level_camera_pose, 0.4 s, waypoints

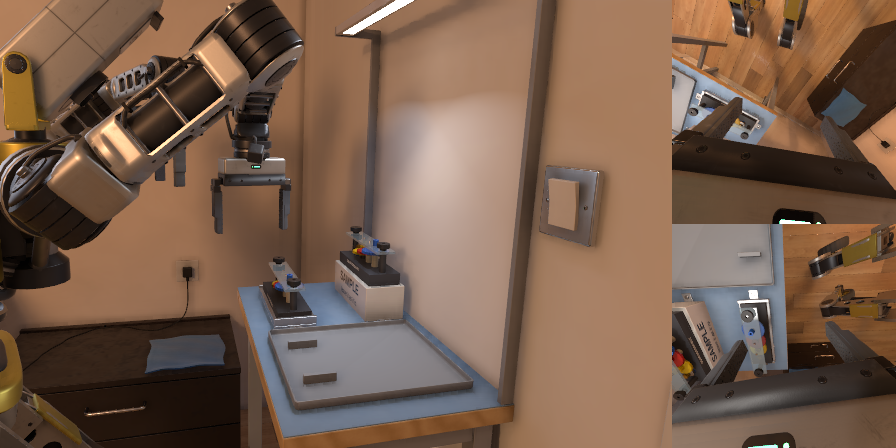R -148 171 885, 0 100 0, -89 0 -45, 110. L -340 104 1020, 0 100 0, -60 0 80, 110. Base. Camera 1168, 1 18 98, 100 -3 0
R463543471500600500411500455110 L415526505500600500440500580110 B500500500

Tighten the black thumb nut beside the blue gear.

done
